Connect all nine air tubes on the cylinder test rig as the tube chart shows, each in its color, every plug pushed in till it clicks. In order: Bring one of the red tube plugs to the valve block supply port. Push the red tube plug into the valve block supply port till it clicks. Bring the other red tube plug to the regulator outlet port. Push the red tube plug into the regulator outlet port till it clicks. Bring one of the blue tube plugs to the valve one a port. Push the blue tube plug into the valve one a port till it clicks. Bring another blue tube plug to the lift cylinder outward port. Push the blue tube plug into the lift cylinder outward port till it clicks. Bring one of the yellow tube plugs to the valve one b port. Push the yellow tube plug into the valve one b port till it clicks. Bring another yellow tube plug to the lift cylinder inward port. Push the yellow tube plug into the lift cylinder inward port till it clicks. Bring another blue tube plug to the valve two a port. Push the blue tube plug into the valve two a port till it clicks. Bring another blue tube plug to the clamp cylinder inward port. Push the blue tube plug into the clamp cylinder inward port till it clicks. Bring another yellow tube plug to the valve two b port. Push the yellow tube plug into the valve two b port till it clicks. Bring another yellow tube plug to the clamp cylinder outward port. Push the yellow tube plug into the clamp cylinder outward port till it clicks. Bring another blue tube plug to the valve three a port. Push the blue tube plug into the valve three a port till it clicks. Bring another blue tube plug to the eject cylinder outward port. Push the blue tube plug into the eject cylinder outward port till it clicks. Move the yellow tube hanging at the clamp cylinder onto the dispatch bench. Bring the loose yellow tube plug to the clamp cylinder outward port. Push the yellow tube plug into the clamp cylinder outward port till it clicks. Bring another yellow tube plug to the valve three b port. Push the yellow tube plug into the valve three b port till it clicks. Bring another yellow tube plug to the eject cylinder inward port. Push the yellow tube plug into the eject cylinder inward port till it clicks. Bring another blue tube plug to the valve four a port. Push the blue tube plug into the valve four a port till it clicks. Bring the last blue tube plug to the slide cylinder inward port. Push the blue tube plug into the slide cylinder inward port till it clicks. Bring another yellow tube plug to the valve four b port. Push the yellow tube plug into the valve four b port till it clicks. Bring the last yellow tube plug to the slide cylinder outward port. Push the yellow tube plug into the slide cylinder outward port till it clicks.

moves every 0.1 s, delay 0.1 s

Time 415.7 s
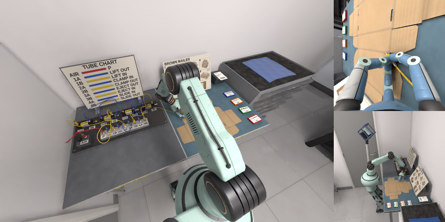C553 R541676375572567481435574516000t500496640i510502643m490501643e516567335 E480553

R500495500
R500489500
R501485500
R500484500500501500500
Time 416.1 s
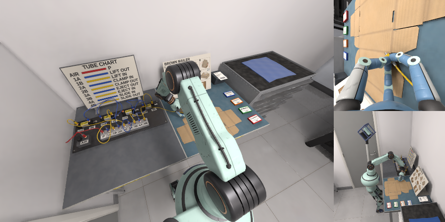C553 R541674375572567481435574516000t500496640i510502643m490501643e516566335 E480553

R500485500
R500491500
hold
hold
